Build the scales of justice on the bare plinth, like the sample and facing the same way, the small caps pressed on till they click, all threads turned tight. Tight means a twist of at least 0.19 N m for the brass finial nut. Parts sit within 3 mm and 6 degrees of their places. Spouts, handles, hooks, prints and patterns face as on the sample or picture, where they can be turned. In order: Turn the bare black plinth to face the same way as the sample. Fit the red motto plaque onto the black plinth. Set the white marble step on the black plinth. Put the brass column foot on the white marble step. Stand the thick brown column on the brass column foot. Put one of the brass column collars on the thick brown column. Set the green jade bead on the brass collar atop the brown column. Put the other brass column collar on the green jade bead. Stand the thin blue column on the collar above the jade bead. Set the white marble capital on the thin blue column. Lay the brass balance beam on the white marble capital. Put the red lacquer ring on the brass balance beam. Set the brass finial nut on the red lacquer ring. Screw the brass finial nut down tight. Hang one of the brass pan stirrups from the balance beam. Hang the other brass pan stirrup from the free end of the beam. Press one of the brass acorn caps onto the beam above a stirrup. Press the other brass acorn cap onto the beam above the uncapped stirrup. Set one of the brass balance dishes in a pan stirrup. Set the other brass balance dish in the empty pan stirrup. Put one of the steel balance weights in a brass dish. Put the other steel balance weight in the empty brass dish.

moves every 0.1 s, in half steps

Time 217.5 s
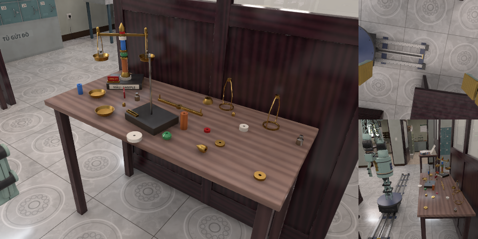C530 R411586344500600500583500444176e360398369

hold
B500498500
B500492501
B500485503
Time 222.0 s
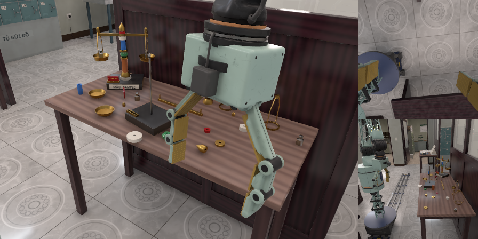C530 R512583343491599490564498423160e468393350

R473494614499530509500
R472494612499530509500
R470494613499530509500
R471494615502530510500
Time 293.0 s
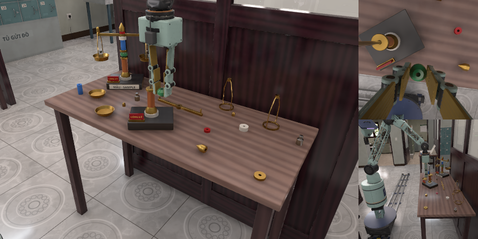C530 R485599480502600499583498444034e423441410

R486398528497500499500
R485398530
R479400537
R474414550
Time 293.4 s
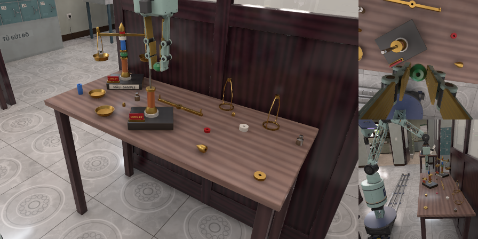C530 R481577486503600498583497444034e415436406

R465430565500500500500
R462456573497500499500
R464476568
R477506547
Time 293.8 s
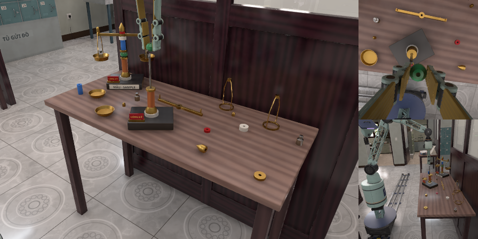C530 R474566500504600496583495444034e411437411

R490524522
R497522508
hold
hold
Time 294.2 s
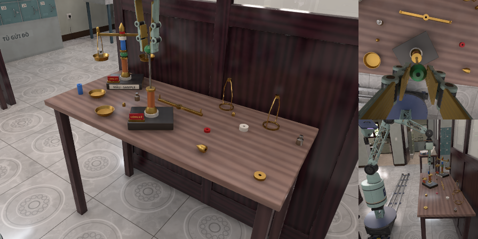C530 R473569503503600497583496444034e411439413

hold
hold
R500502500
R500506500
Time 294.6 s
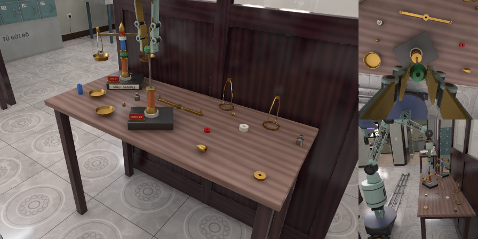C530 R473569503503600497583496444034e411439413

R500508500
R500510500
R500510500
R500512500
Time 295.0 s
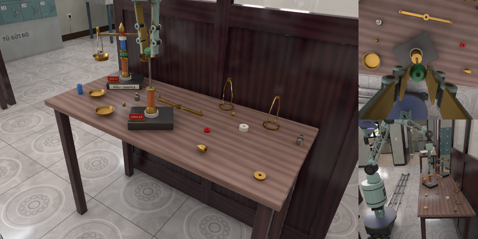C530 R473572503503600497583496444034e412439414

R498512501
R500510500
R502510499503500503500
R504510498505500507500
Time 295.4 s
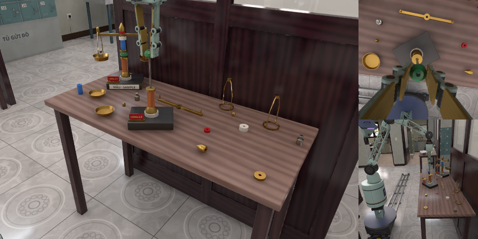C530 R473574503503600498583497444034e412440414

R504506498505500507500
hold
hold
hold
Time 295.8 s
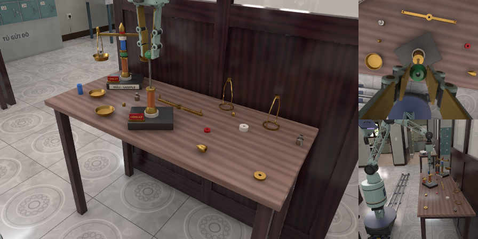C530 R473575502500600500583500444034e414440414

R500516500
R500534500
R500556500
R500566500
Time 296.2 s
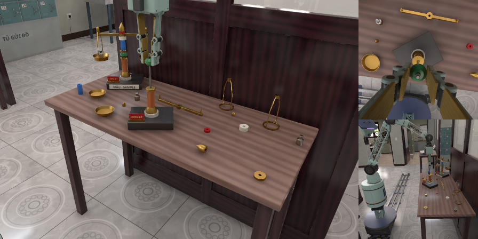C530 R473581502500600500583500444034e415441416

R500578500
R500584500
R500574500
R500562500
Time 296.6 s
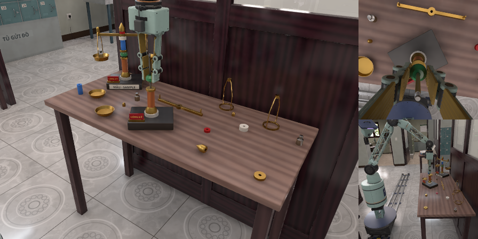C530 R473599503500600500583500444034e419446422

R499544498
R500528500
R500514500
hold
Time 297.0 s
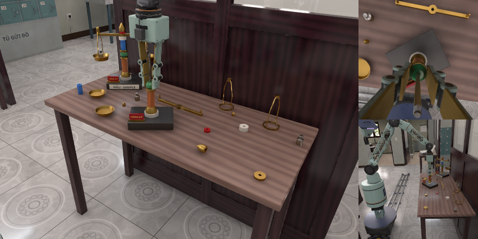C530 R473604502500600500583500444034e421448425

hold
R500500500500500500518
hold
hold
hold
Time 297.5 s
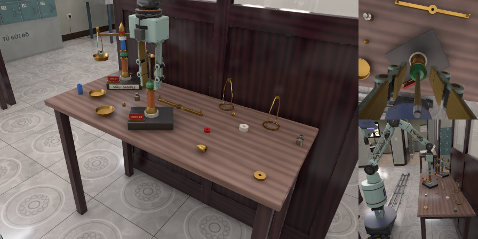C530 R473604502500600500583500444052e421448425

hold
hold
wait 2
R490494487500500500506
R480488469
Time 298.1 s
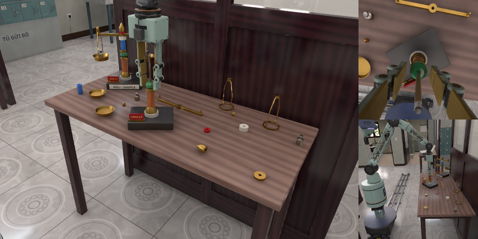C530 R472604501500600500583500444053e420448424

R472478445
R476478430
R511492424
R551512426
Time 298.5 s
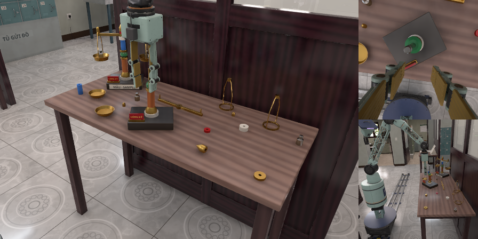C530 R471601487501600501583500444058e416441414

R581528430
R587526434
R591528439
R591530437
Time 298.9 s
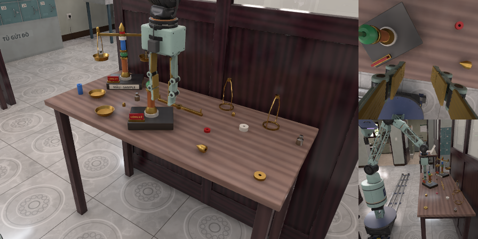C530 R489607473499600501583502444058e427443409

R589530438
R589530438
R589530438
R591530439
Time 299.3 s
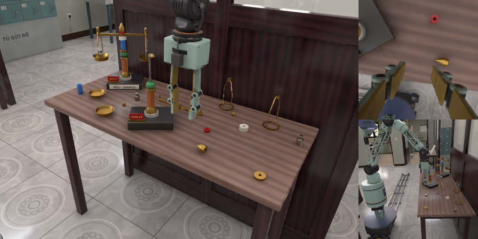C530 R507613460498600501583502444058e440447405

R591530439
R591532439
R591530437
R591530437
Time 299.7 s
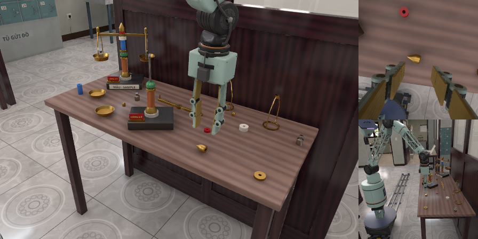C530 R525619447498600501583502444058e453453401

R589530438
R591530439
R591530439
R589530438
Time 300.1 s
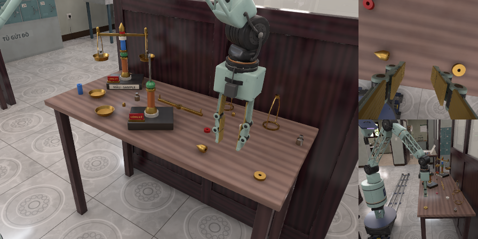C530 R544625434498600501583502444058e466460395

R591530437
R589532438
R582532443
R569532453
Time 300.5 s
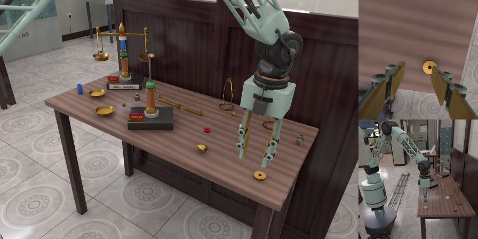C530 R561631421498600501583502444058e478469389

R544534470
R522534486
R507522497
hold
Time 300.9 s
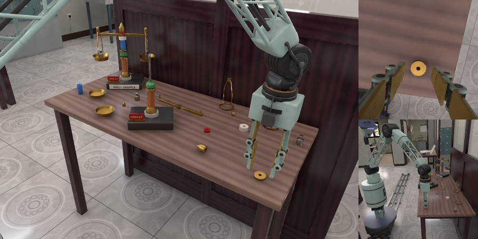C530 R565637419499600500583501444059e483474388

hold
hold
R500514500
R500526500
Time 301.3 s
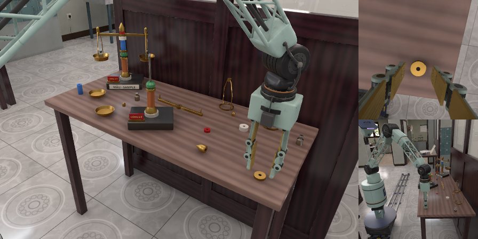C530 R565638419500600500583500444058e483474388

R500532500
R500526500
R500516500
hold
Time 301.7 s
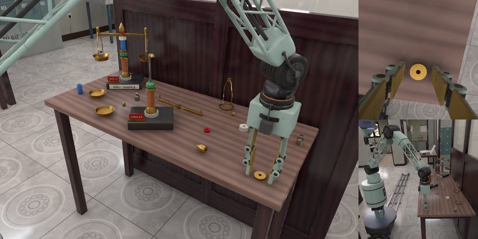C530 R565643419500600500583500444058e486477389

hold
hold
R500500500500500500476
hold
hold
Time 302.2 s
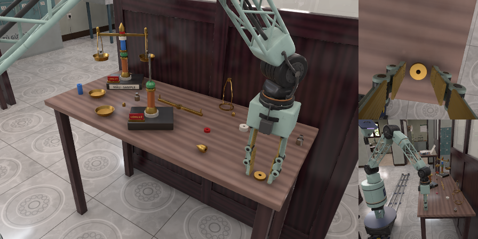C530 R565643419500600500583500444050e485477389

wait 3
R500500500500500500496
hold
hold
R499480503
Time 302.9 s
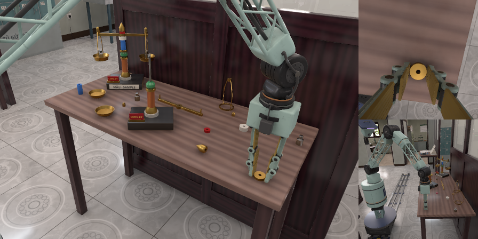C530 R565643419500600500583500444037e485477389

R494460507
R476438521
R459432537
R441426551497500499500
